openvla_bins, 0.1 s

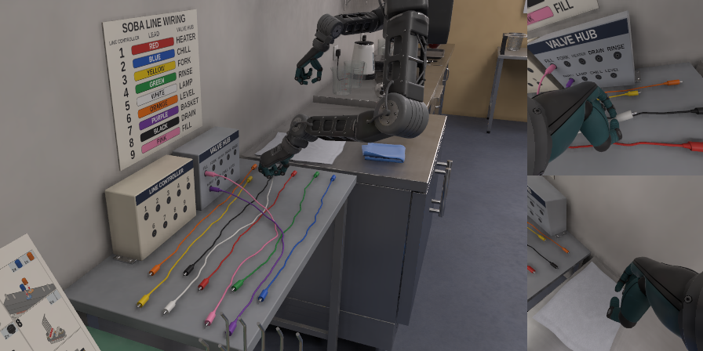R 177 -343 1880, 20 92 33, -95 11 28, 4, tips 17 33 106, 18 61 108, 6 43 74, -10 40 66. L 32 6 1619, 5 76 64, 100 -8 1, 0, tips 17 -37 105, 20 -53 107, 6 -45 63, -10 -42 56. Base. Camera 672, 0 -92 -39

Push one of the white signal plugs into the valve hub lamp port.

128 128 128 128 128 128 12 128 128 128 128 128 128 128 128 128 128 128 128 122 129 121 128 112 118 0 128 128 128 128 128 128 128 128 128 128 128 128 128 128 128
